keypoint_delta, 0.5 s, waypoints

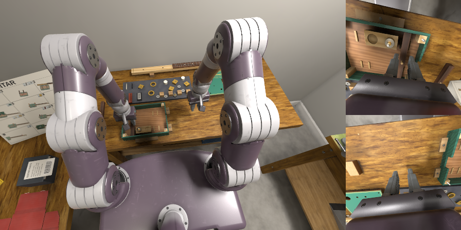R 118 673 409, 0 100 -1, -97 0 -23, 26. L -223 717 340, 0 100 -1, -99 0 -13, 27. Base. Camera 781, 0 88 48, 100 0 0

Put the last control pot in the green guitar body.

R421509604489500522510500483 L430456489501499499501499499 B500500500
